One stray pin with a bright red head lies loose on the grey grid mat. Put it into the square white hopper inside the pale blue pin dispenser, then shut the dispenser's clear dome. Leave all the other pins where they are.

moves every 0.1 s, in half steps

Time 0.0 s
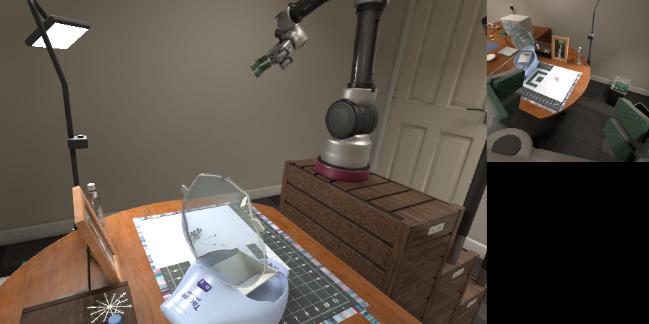C519 R524504522451551429432530567112

R502496499
R500502494500502500500
R494508484501504498496
R483520464499510496500
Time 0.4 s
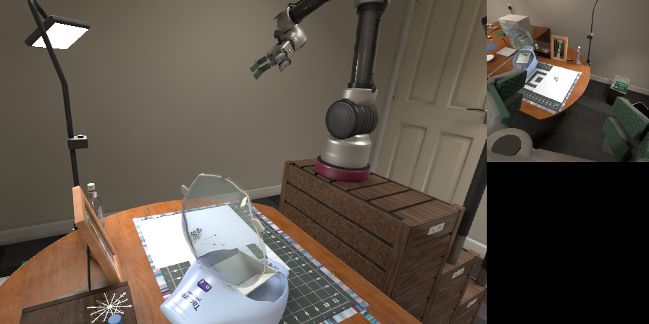C519 R523505520451551430434531569108

R472532444500514492494
R463544425501518490500
R460550414501518488495
R461550408501516488500
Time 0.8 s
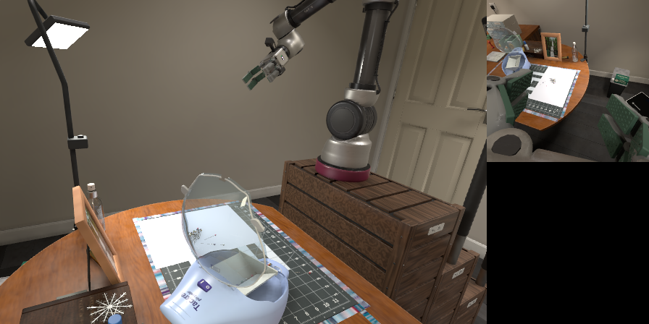C519 R515515504447555435445536575098

R464550405501514488495
R469548402501512488500
R475546397501510488496
R484544396501506488500
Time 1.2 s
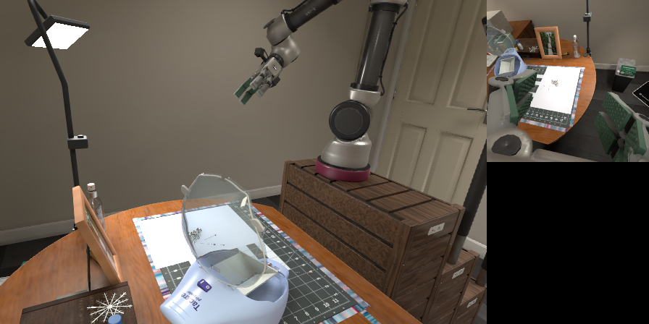C519 R508526485448561440454540579090

R488544395503504490496
R492542394503504490500
R499542392503502490495
R506542391503502490500
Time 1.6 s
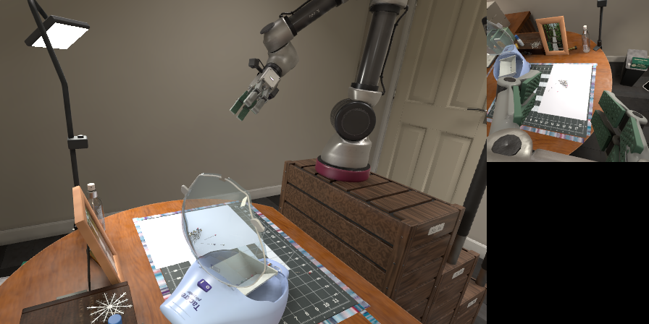C519 R507535463452566442459541581081

R510542391505502491496
R516542390505500491500
R522542392507500491495
R528544394507500491500
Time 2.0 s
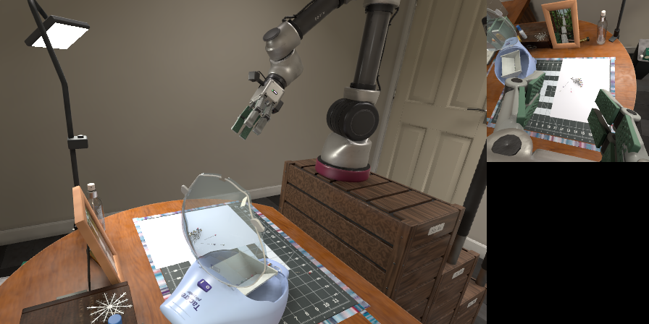C519 R510545442456572446462540584072

R534544395508500492496
R537546398510500494500
R543546400511502497496
R540542416509502496500
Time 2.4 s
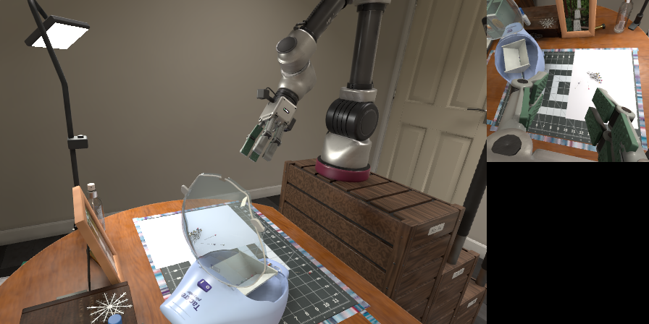C519 R517555422458577452465534587065

R534532437507502498500
R528526454506502500500
R528524460508502500500
R532530453508502500495
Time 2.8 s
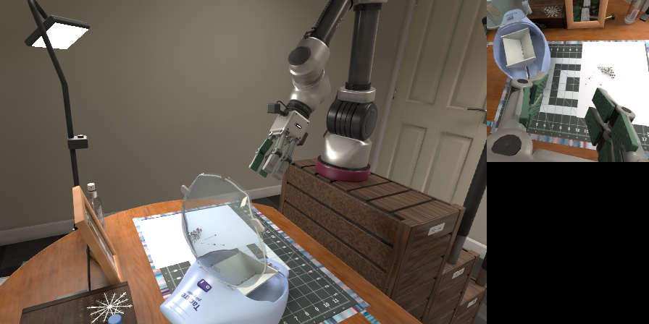C519 R522561413457580458466529590062

R541542437510502503500
R550556425512504508495
R559566423516506511500
R561572430517508513495
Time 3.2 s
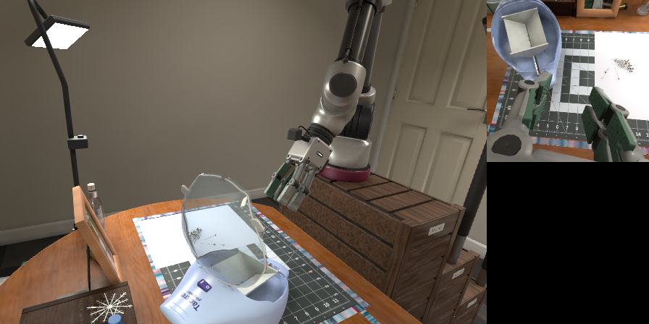C519 R532573399452582468469518593052

R560576436518508518500
R558576442515508521497
R554574449512508522500
R545564457509506519500
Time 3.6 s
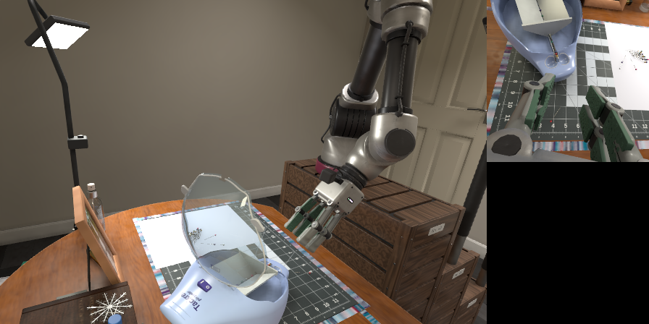C519 R542589388438576480473503596047

R533544470506504514500
R519524485502502509500
R510508494
hold
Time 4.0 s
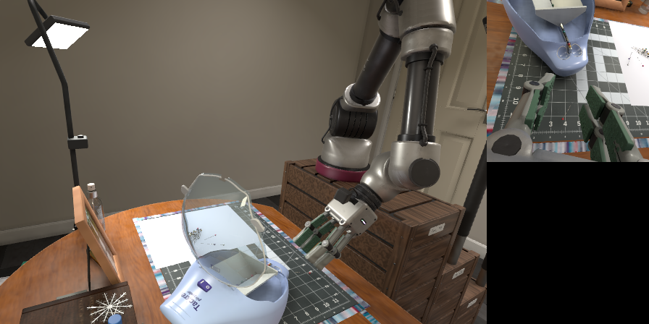C519 R546594384434573483474500597047

R501496502500500500500
hold
R499498502
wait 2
R501496502
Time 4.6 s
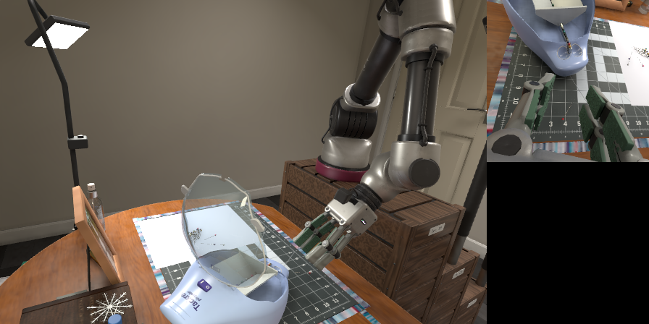C519 R546594384434573483475500597047

R501494502
hold
hold
hold
R501504504500500500492
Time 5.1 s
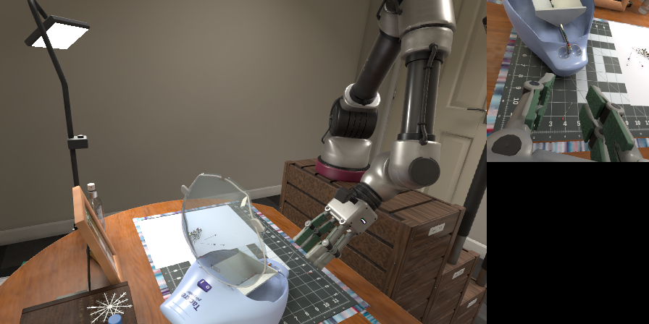C519 R546593384434573483474500597047

R502514509500500500472
R503530511
R503540513
R501538511
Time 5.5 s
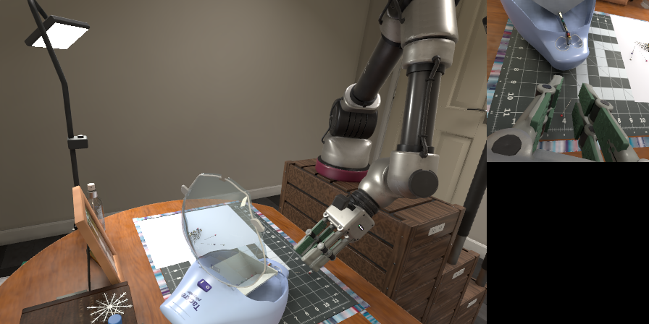C519 R546599386434573483474499597019

R502524507
R501510502
hold
hold
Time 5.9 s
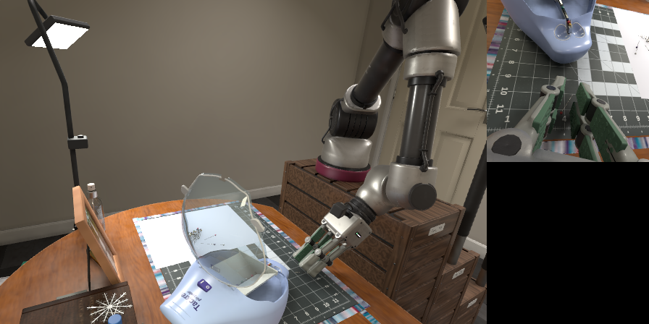C519 R546603387434573483474499597019

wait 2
R502500501500500500494
R502504499
R502508499
R500506500
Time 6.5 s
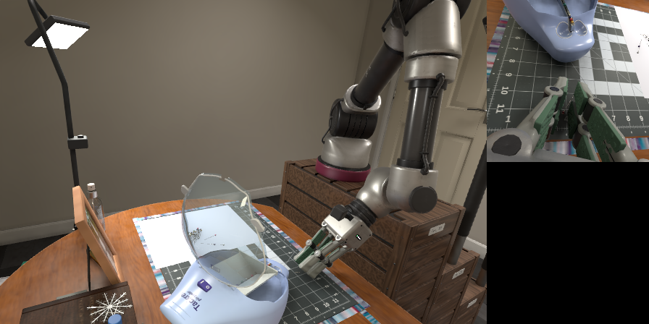C519 R546604386434573483475499597013

R499504502
R499502502498500499494
R499502502500500500494
R501502502500500500494
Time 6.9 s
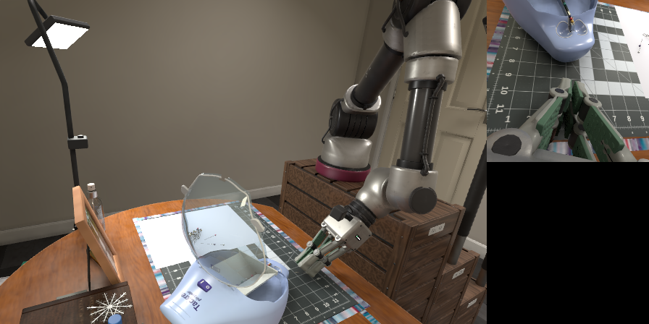C519 R546604386434573483474500597003

hold
R501500502
R501492502
R501480502
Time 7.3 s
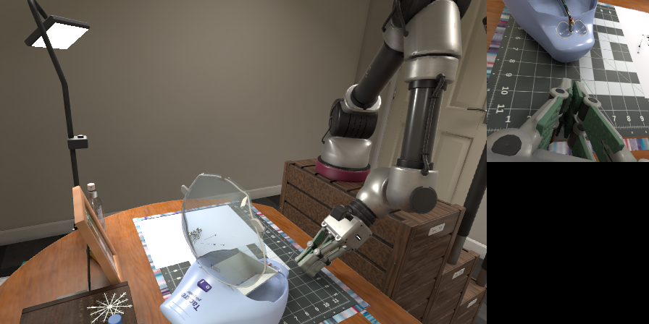C519 R546604386434573483474500597003

R501462502
R499452502
R499456502
R499468502
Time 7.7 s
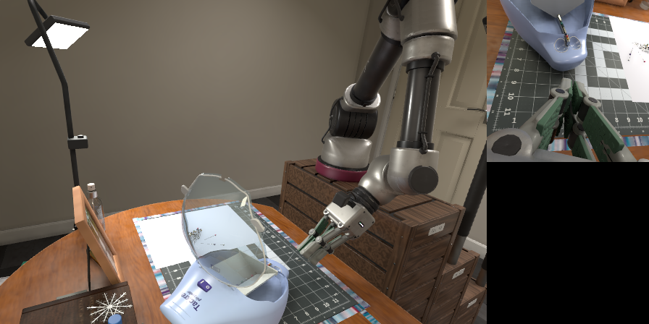C519 R546596386434573483474500597003

R499482502
hold
hold
hold
R497490497498498499500
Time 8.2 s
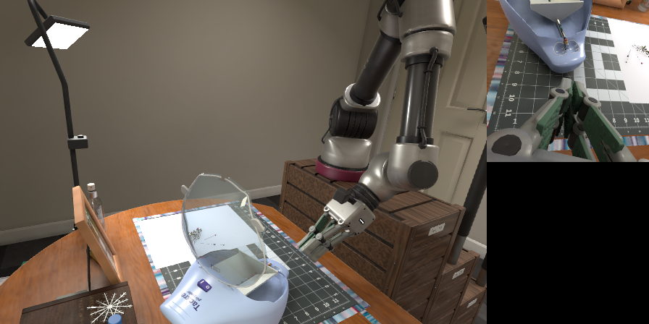C519 R546595386434573483474500597003

R488480490496496499500
R472462480495490496500
R459448470495486496500
R446438462492482498500
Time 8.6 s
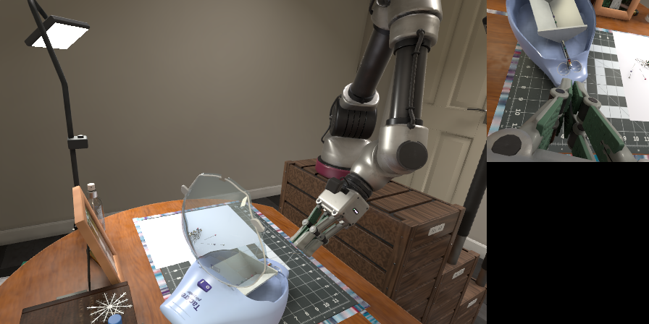C519 R540587381437574476468504595003

R440434456492478500500
R435434451493474502500
R432438448496470505500
R428448446500468506500
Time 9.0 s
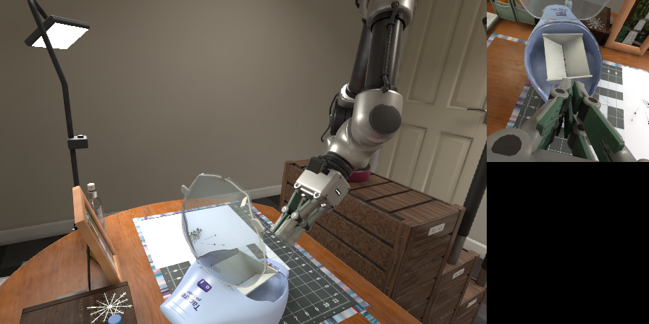C519 R526575371442572462450506587003

R426456446502468509500
R432470452504470507500
R443484459504472507500
R461494470503480505500
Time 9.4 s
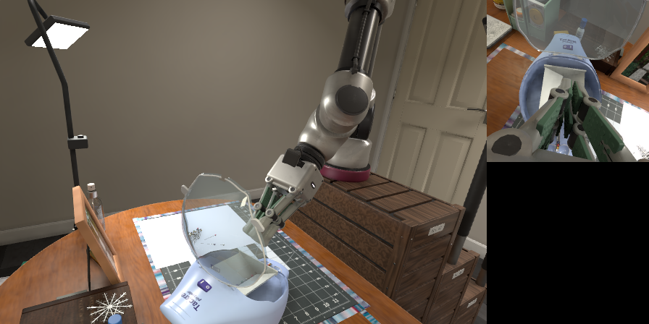C519 R513571361448571453433501575003

R478498481503488505500
R492496492501494502500
R498498499
hold
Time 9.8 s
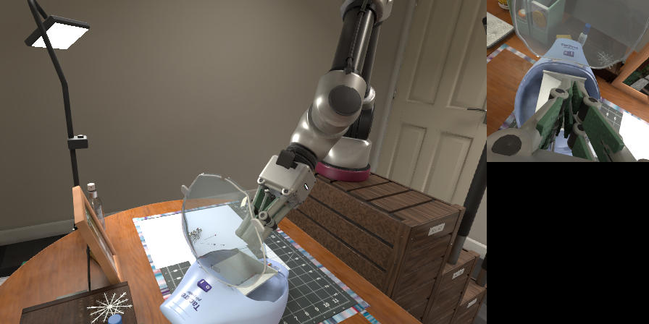C519 R511571359449571451431500572003

hold
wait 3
R504496499
hold
hold
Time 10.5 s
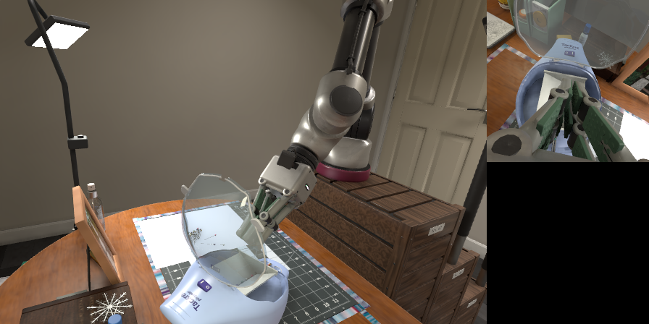C519 R511571359449571451431500572003

hold
R500508500
R499520496
R498534491
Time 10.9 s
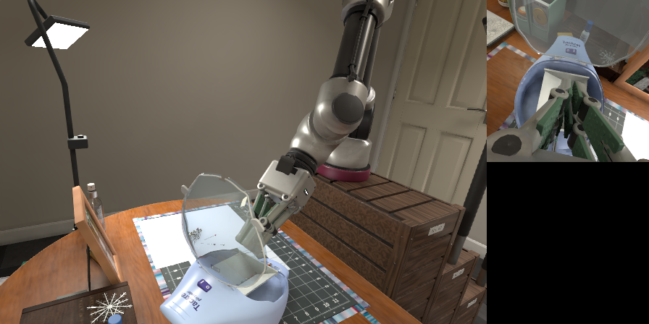C519 R511574358449571451431500572003

R499540489
R500538494
R502526499499500502510
R504512501500500500507
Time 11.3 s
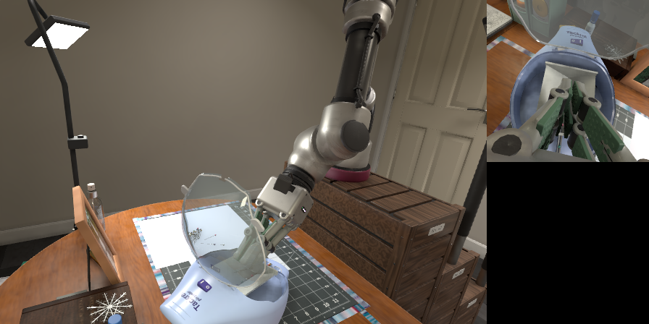C519 R511581357449571451431500572003

hold
hold
R499496502
hold
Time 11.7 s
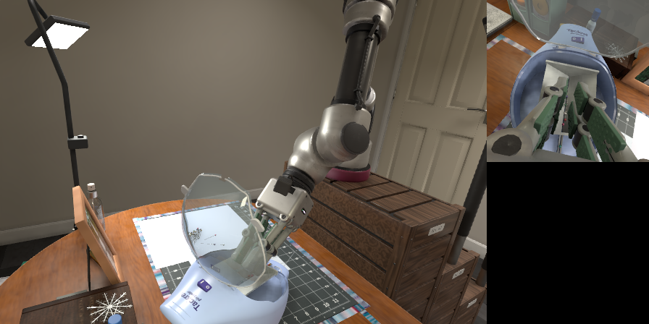C519 R511582357449571452431500572013

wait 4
R499496504
hold
hold
hold
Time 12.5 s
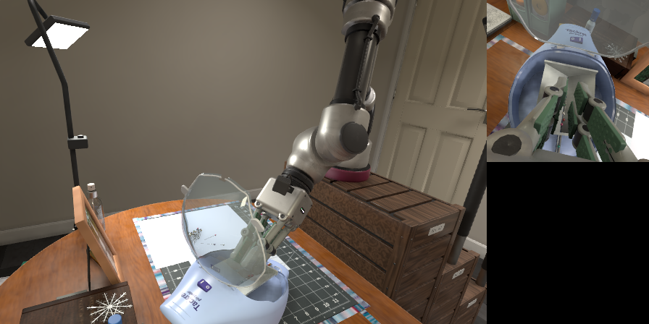C519 R510581357449571452431500572013

R505484505499498502500
R508470508499494502500
R512444516499486502500
R509424521503480503503
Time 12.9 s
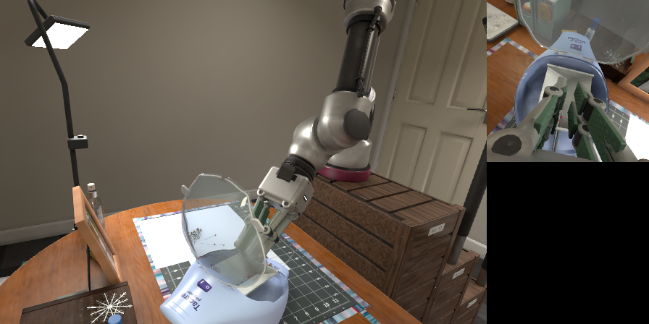C519 R512574359452571448426499567013

R496422522507472504500
R479434517511466505506
R466450511513464506500
R464454509513464506507
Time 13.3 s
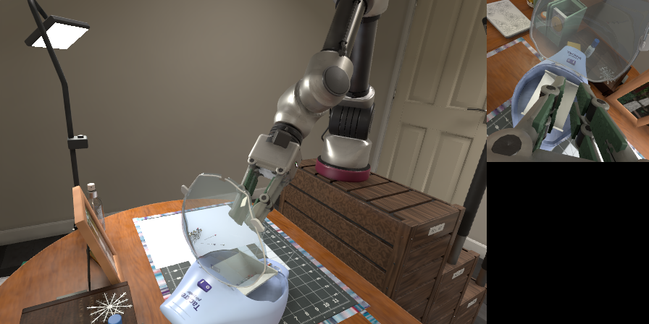C519 R508562362462573444413492548021

R464460509514464508500
R466458509514464508503
R467460507514464510500
R467460507512466510500
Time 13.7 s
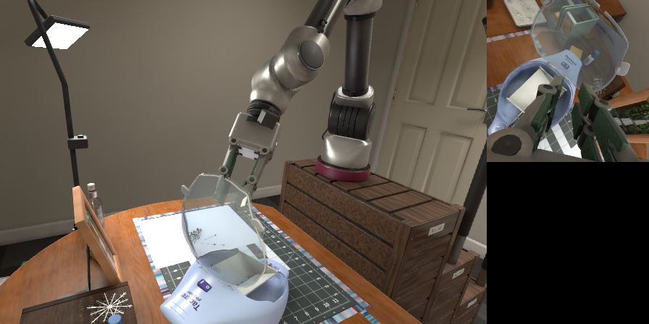C519 R501555363472577442404483523024

R467462507512466510500
R469462508512466510504
R469464506513464512500
R469464508513464512500
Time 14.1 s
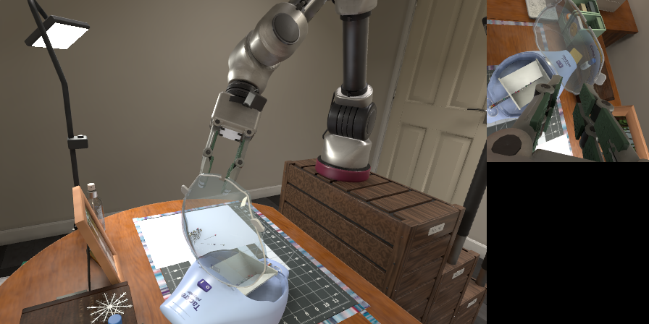C519 R494548364481580443403475497028

R471464508514466510500
R471464508514466510505
R472472503512466510500
R473478499512468510500
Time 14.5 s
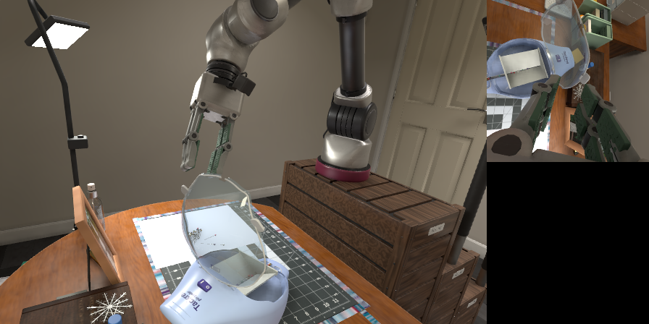C519 R488542365489584447409470472033

R477486494512472510500
R480492488510474507500
R480500484509476505500
R480504482509478505500
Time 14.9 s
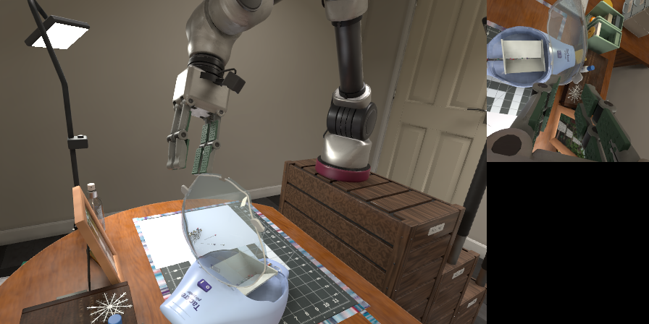C519 R483541362494587451417469454033

R485504486507484504500
R493502490505488504500
R497500495
hold
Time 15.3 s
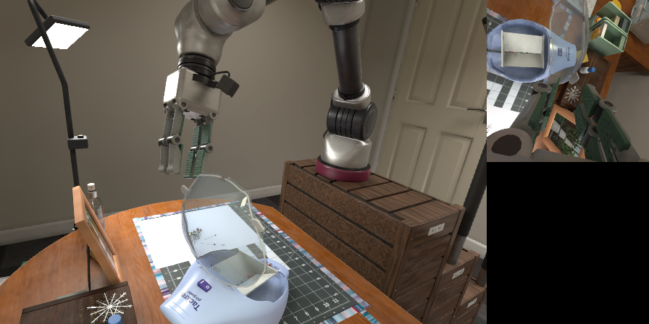C519 R481542360496589454421469447033

hold
R502496501
hold
R502496499
R502496499
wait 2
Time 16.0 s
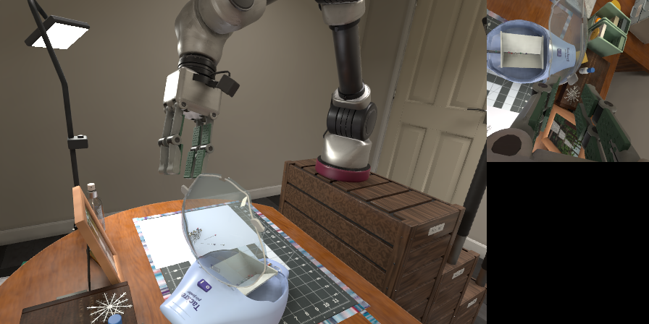C519 R482542360496589454421469447033

R501504496
R501514490
R501524482500498500500
R502530478
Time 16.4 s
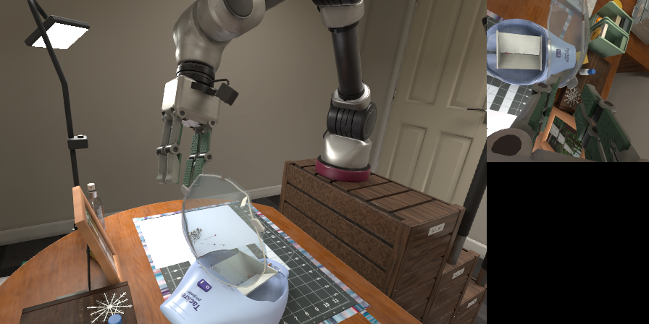C519 R481546357496589454422469446033

R502528480
R501522488498498499500
R506508500498496501500
R511500513495494503500
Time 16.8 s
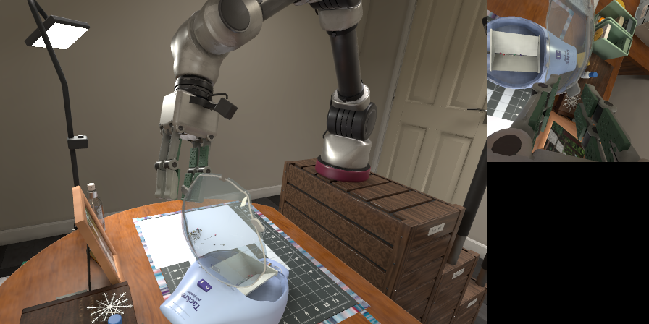C519 R482550355497588453423468445033

R517496521495492505500
R520496526492492506497
R526502532490488507500
R532506542487486509500
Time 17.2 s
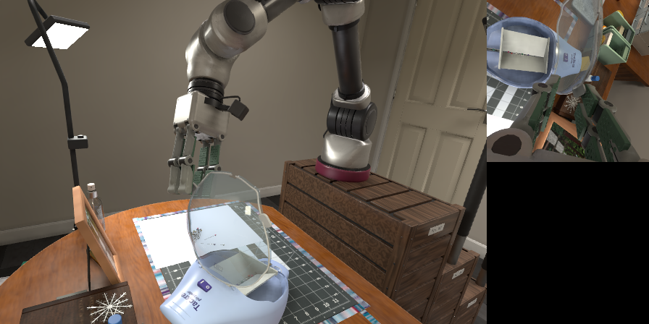C519 R486551361496585447429461442033

R533512547485484510500
R531516544480484511510
R528522539478484512504
R525524536478486512507
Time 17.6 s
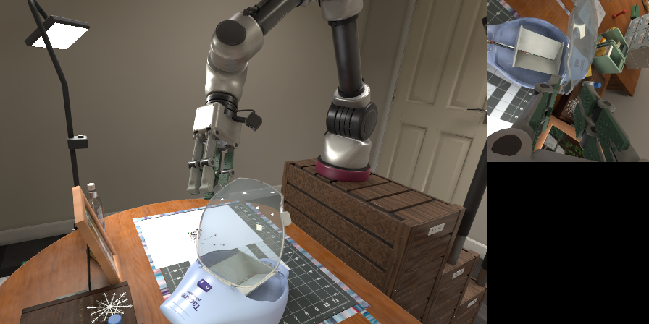C519 R492555369495576436439447442030

R522526531480486513500
R519530528480486513509
R516532523479486515500
R515534521479486515500
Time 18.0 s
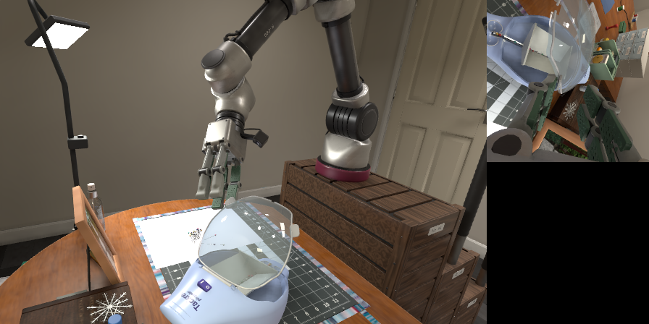C519 R496561374493566425450433445040

R514534516481484515500
R513536514481484517504
R511536511480486519500
R508536508482488520500
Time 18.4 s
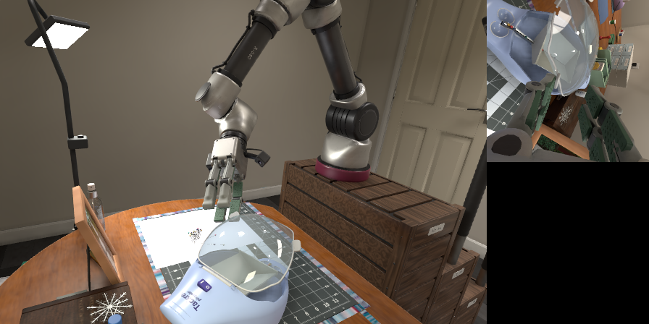C519 R498569377493555417464421450044

R505534505484488518500
R505532504485488517500
R503526503487492515500
R503518503490494512503
